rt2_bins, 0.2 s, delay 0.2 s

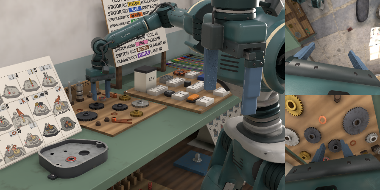R 334 -572 69, 0 1 -100, 97 26 0, 49. L 363 447 417, 0 0 -100, 0 100 0, 110. Base. Camera 696 994 635, -31 -89 -33, -95 33 0

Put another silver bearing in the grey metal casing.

0 120 100 126 128 127 125 141 128 128 128 128 128 128 0 128 128 128
